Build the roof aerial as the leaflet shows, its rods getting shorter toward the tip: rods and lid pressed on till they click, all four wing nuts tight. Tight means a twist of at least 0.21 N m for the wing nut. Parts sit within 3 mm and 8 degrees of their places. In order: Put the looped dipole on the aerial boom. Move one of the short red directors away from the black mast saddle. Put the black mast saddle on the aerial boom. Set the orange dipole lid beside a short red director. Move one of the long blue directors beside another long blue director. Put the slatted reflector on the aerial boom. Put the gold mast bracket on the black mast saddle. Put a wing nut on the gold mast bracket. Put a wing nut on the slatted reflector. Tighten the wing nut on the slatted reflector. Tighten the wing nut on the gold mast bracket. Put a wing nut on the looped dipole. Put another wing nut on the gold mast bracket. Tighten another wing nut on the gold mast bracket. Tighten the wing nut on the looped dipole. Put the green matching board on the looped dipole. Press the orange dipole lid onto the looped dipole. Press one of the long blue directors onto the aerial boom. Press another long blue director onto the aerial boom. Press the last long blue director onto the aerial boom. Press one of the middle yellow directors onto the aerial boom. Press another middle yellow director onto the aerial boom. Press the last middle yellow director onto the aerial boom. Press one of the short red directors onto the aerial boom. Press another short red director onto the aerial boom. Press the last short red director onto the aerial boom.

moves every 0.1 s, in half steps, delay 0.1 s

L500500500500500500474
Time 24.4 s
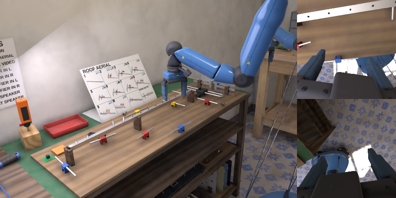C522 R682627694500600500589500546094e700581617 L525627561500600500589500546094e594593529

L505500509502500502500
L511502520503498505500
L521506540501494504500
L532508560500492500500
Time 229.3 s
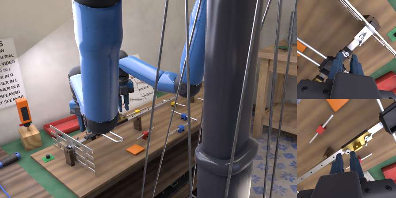C522 R466628534500600500410500456018e531585490 L431634499500600500401500511021e463584426

R498508500500456500500 L500502500500456500500
R498520500500482500500 L500506500500482500500
R500526500 L500510500
R502526498 L502518500
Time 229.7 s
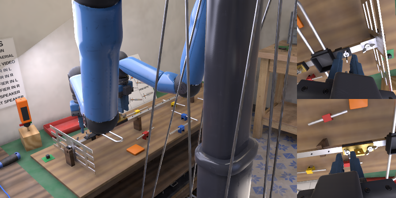C522 R466631534500600500433500426018e531585490 L431635499500600500404500474021e463584426

R500518498 L502518498
R500508500
hold
hold
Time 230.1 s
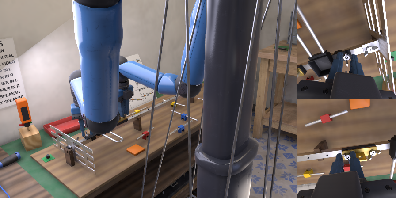C522 R466635534500600500433500426018e532586490 L431638499500600500403500474021e463584426

hold
R498500502500500500489 L500498500502500500486
R495500503500502500500 L500498502502502500500
R496498501500516500500 L498500502500518502500
R498500500500538500500 L500500500500538502500
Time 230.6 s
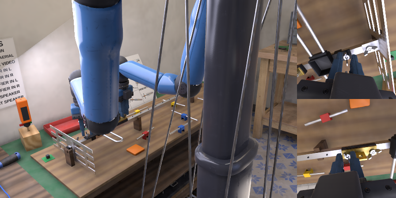C522 R465635534500600500432500426018e531585490 L431638499500600501403500475021e463584426

R500500500500568500500 L500500500500568500500
R502500500500596500500 L500500500500594500500
R502500500500606500497 L500500500500606500500
R500500500500608500500 L498500500500608500500
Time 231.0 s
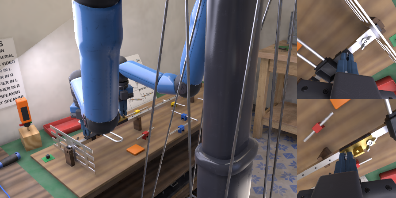C522 R465635534500600500405500467005e531585490 L431638499500600500403500523004e463584426

R500500500500608500504 L498500500500608500500
R500500500500608500500 L500500500500610502500
R500500500500610500500 L500500500500610502500
R500500500500608500500 L500500500500608500500
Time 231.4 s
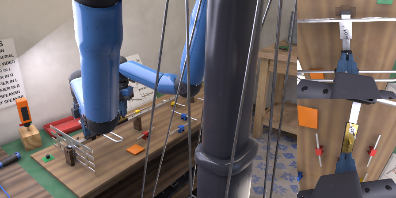C522 R465635534500600500412500547003e531585490 L431638499500600500452500588004e463584426

R500500500500608500500 L500500500500608500500
R500500500500608500500 L500500500500608500500
R500500500500608500500 L500500500500608500500
R500500500500608500500 L500500500500608500500
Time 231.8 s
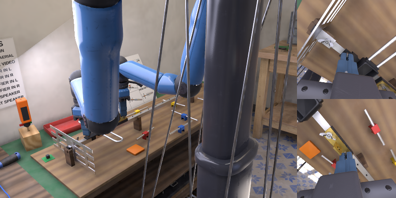C522 R465635534500600500476500597003e531586490 L431638499500600500532500595004e463584425

R500500500500610500500 L500500500500610502500
R500500500500610500500 L500500500500610502500
R500500502500608500500 L500500500498608500500
R500500502500608500500 L500500500498608500500
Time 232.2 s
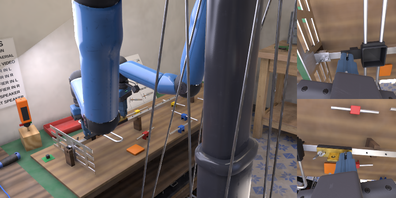C522 R465635534500600500556500583003e531585490 L431638499500600501592500539004e463584425

R500500502500608500500 L500500500500608500500
R500500500500608502500 L500500500500608500500
R500500500500608502500 L500500500500610500500
R500500500500608500500 L500500502500608502500
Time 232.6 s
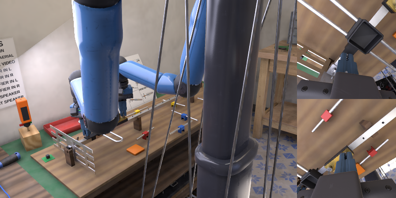C522 R465635534500600500599500515003e531585490 L431638499500600500591500459004e463584426

R500500500500608500500 L500500502500608500500
R500500500500610500500 L500500500500610500500
R502500500500608500500 L500500500502608500500
R506500501500608500500 L500500500502608500500
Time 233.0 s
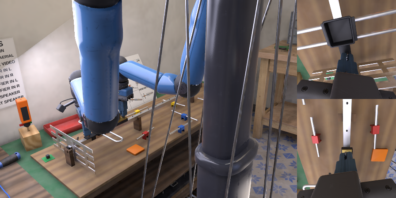C522 R465635534500600500578500437003e531585490 L431638499500600500531500405004e463584426

R508500501500608500500 L500500500500608500500
R508500499500608500500 L500500500500608502500
R507500495500610500500 L500498500500608502500
R505500493500602500500 L500498500500602500500
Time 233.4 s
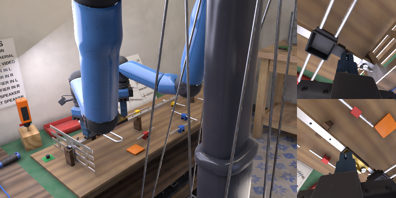C522 R466635534500600500506500400003e532586490 L431638499500600500451500413004e463584426

R503500496500562500500 L500500500500564500500
R502500498
hold
R502500500500500498500
